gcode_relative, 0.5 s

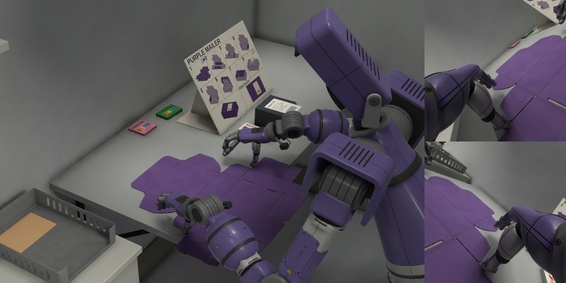R 576 -192 33, 36 13 -93, 87 32 38, 84, tips 14 -4 124, 21 94 127, 4 96 125, -12 97 122. L 575 175 33, 35 -13 -93, -87 32 -38, 83, tips 15 3 124, 21 -94 127, 4 -96 125, -12 -96 121. Base. Camera -322 1396 1273, 45 -71 -54, -85 -53 0

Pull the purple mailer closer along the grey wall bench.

T1 G91 G1 X-28.3 Y27.3 Z23.6 A9.3 B2.4 C0.9 S75.0
T1 M100 (thumb) -1.9 13.5 2.9
T1 M100 (index) 0.8 -6.5 0.1
T1 M100 (middle) 0.0 -5.2 0.0
T1 M100 (ring) 0.1 -5.5 -0.1
T2 G91 G1 X6.7 Y6.8 Z15.6 A-2.9 B-2.7 C-6.8 S89.9
T2 M100 (thumb) 0.1 -4.8 1.3
